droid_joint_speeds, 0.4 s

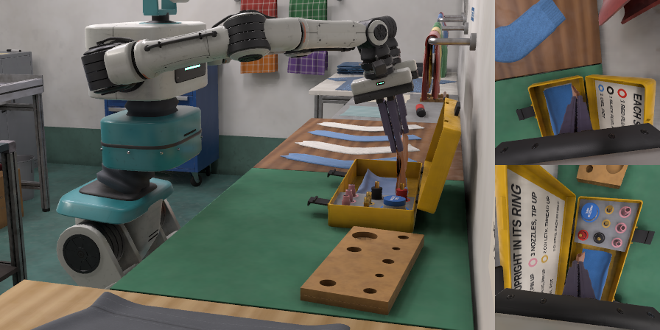R joints 104 1 -104 50 -79 75 -42, 636 1 944, 26 7 -96, -97 -1 -26, 2. L joints 95 34 -86 70 -94 84 -53, 634 217 944, 26 -6 -96, 97 1 26, 2. Torso joints 303. Base. Camera 744 -1543 1265, -28 93 -23, 96 28 -1

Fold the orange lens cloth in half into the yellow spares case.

[0.02, 0.09, -0.15, 0.28, -0.03, -0.19, 0.18, 1.00, -0.06, 0.10, -0.06, 0.20, -0.05, -0.14, 0.10, 1.00, -0.001, 0.000, 0.000, 0.000]
